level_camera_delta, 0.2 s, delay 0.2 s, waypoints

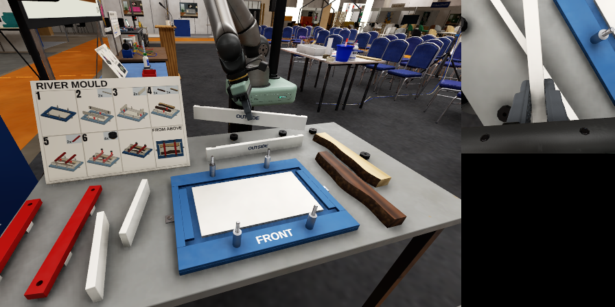R 75 289 710, 35 94 -6, -18 0 -98, 15. Base. Camera 437, 1 53 85, 100 -3 0

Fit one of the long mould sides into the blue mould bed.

R495499462500559500486
